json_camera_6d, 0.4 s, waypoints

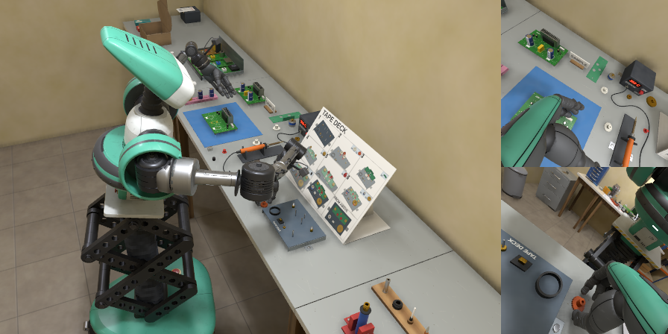R 49 123 1642, -9 82 57, -91 17 -38, 16, tips 15 25 124, 16 68 125, 6 44 75, -10 40 66, -21 39 60. L -99 -314 1917, 45 88 -15, -38 3 -92, 96, tips 15 12 123, 21 -106 124, 4 -106 125, -13 -107 122, -28 -104 102. Base. Camera 1096, 2 -80 -60
{"right": {"position": [0.049, 0.123, 1.642], "rotation": [0.408, 0.547, -0.731, -0.909, 0.167, -0.382], "gripper": 0.016, "thumb": [0.015, 0.025, 0.124], "index": [0.016, 0.068, 0.125], "middle": [0.006, 0.044, 0.075], "ring": [-0.010, 0.040, 0.066], "little": [-0.021, 0.039, 0.060]}, "left": {"position": [-0.099, -0.314, 1.917], "rotation": [0.808, -0.472, -0.354, -0.385, 0.033, -0.922], "gripper": 0.096, "thumb": [0.015, 0.012, 0.123], "index": [0.021, -0.106, 0.124], "middle": [0.004, -0.106, 0.125], "ring": [-0.013, -0.107, 0.122], "little": [-0.028, -0.104, 0.102]}, "base": [0.000, 0.000, 0.000]}

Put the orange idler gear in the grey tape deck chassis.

{"right": {"position": [0.049, 0.127, 1.645], "rotation": [0.407, 0.548, -0.731, -0.909, 0.169, -0.380], "gripper": 0.016, "thumb": [0.015, 0.026, 0.124], "index": [0.015, 0.068, 0.125], "middle": [0.006, 0.044, 0.074], "ring": [-0.010, 0.040, 0.067], "little": [-0.022, 0.039, 0.060]}, "left": {"position": [-0.099, -0.314, 1.917], "rotation": [0.808, -0.472, -0.354, -0.385, 0.033, -0.922], "gripper": 0.096, "thumb": [0.015, 0.012, 0.123], "index": [0.021, -0.106, 0.124], "middle": [0.004, -0.106, 0.125], "ring": [-0.013, -0.107, 0.122], "little": [-0.028, -0.104, 0.102]}, "base": [0.000, 0.000, 0.000]}
